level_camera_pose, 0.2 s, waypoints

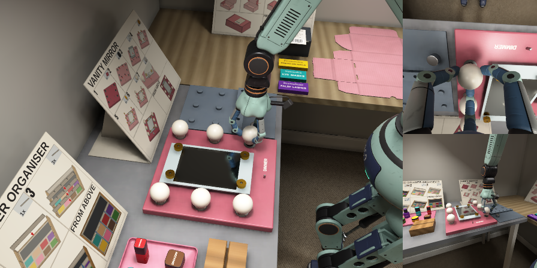R 144 769 826, 0 100 1, -60 0 -80, 41, tips 0 -29 146, 26 15 146, -23 14 146. Base. Camera 841, 0 68 73, 100 -1 0
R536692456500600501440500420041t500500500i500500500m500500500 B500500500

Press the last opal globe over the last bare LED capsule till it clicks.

R536694456499600501440500420026t500524490i472481485m527484485
